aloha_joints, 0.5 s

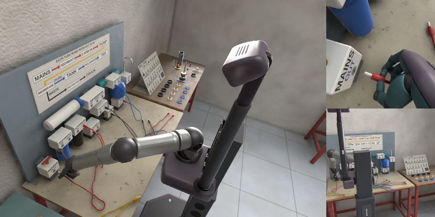R joints -48 79 -35 66 23 28 132, 669 258 59, 50 42 -75, -1 -87 -49, 1, tips 17 37 105, 19 59 107, 6 46 60, -10 44 54, -22 42 49. Torso joints 778. Base. Camera 44 754 1161, 19 -76 -62, -93 -35 14
[-0.839, 1.386, -0.614, 1.156, 0.396, 0.487, 2.301, 0.01, 0.017, 0.037, 0.105, 0.019, 0.059, 0.107, 0.006, 0.046, 0.060, -0.010, 0.044, 0.054, -0.022, 0.042, 0.049, 0.778, 0.000, 0.000, 0.000]

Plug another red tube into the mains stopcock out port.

[-0.720, 1.387, -0.536, 1.009, 0.372, 0.640, 2.163, 0.00, 0.020, 0.049, 0.097, 0.021, 0.044, 0.098, 0.006, 0.045, 0.062, -0.010, 0.044, 0.055, -0.022, 0.042, 0.050, 0.778, 0.000, 0.000, 0.000]
